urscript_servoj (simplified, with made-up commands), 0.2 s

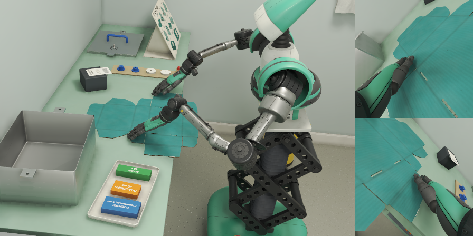R joints 43 69 -53 120 47 -59 40, 465 -236 817, -8 -2 -100, 97 21 -8, 30, tips 56 104 74, 27 143 97, 4 154 101, -17 145 97, -40 123 85. L joints 39 42 -42 109 33 -76 37, 520 160 818, -7 1 -100, -99 14 7, 29, tips 56 -104 74, 27 -144 97, 5 -153 103, -18 -145 97, -40 -123 85. Torso joints 236. Base. Camera 387 1567 1814, 3 -85 -53, -99 -8 7
right: servoj([0.7498, 1.2008, -0.9315, 2.0958, 0.8153, -1.0352, 0.6983])
right: rq_move(175)
right: set_thumb([0.056, 0.104, 0.074])
right: set_index([0.027, 0.143, 0.097])
right: set_middle([0.004, 0.154, 0.101])
right: set_ring([-0.017, 0.145, 0.097])
right: set_little([-0.040, 0.123, 0.085])
left: servoj([0.6740, 0.7289, -0.7266, 1.9092, 0.5675, -1.3223, 0.6449])
left: rq_move(177)
left: set_thumb([0.056, -0.104, 0.074])
left: set_index([0.027, -0.144, 0.097])
left: set_middle([0.005, -0.153, 0.103])
left: set_ring([-0.018, -0.145, 0.097])
left: set_little([-0.040, -0.123, 0.085])
set_torso([0.236])
set_base([0.000, 0.000, 0.0000])

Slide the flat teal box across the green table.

right: servoj([0.7155, 1.2623, -0.9315, 2.1549, 0.8160, -1.0097, 0.7205])
right: rq_move(177)
right: set_thumb([0.055, 0.104, 0.074])
right: set_index([0.027, 0.144, 0.097])
right: set_middle([0.004, 0.152, 0.104])
left: servoj([0.6352, 0.7588, -0.7274, 1.9837, 0.5578, -1.3488, 0.6939])
left: rq_move(179)
left: set_middle([0.004, -0.152, 0.104])
left: set_ring([-0.018, -0.144, 0.098])
left: set_little([-0.040, -0.122, 0.085])
set_base([0.000, 0.000, 0.0001])
